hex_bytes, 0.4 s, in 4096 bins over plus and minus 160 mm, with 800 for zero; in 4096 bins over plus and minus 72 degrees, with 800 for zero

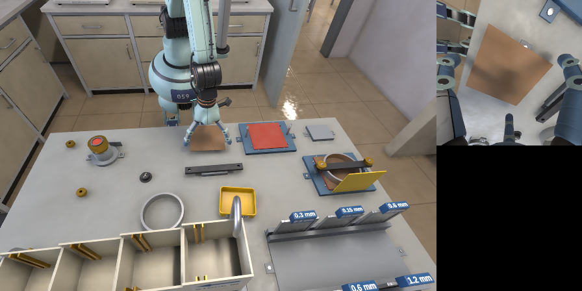R -20 596 557, 0 100 0, 7 0 -100, 142, tips 0 -92 141, 79 46 141, -79 46 141. Base. Camera 1457, 3 76 64, 100 -4 0

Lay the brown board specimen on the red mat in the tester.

80280692B800800800000800800800800800800800800800800800800
